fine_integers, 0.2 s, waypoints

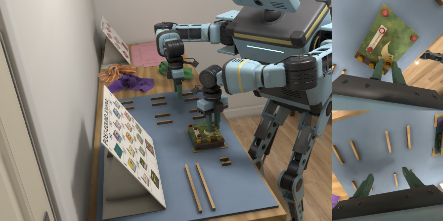R 391 -298 105, 0 0 -100, 57 82 0, 80. L 488 -11 71, 1 0 -100, -98 21 -1, 23. Base. Camera 1410 803 763, -58 -68 -44, -73 68 -9
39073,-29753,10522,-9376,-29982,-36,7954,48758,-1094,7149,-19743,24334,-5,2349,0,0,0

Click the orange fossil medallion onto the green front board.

39066,-29762,10515,-9376,-29980,-43,7954,47464,-4570,7149,-19747,24355,-42,1351,9,16,-3
